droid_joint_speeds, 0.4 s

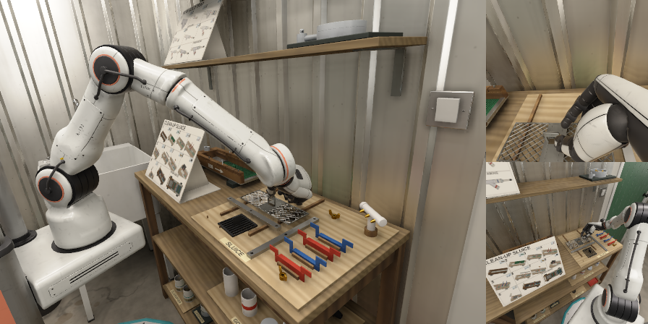R joints 65 33 97 44 70 -80, 502 -407 84, 29 61 -74, 88 -47 -5, 4, tips 22 48 177, 22 85 179, 9 62 105, -14 57 94, -30 55 85. Torso joints 478. Base. Camera -213 -814 483, 75 57 -33, 58 -81 -7

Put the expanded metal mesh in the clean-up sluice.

[-0.09, 0.01, 0.14, 0.18, -0.15, -0.07, 0.97, 0.000, 0.000, 0.000, 0.000, 0.000, 0.000, 0.000, 0.000, 0.000, 0.000, 0.000, 0.000, 0.000, 0.000, 0.000, 0.000, 0.000, 0.000, 0.000]
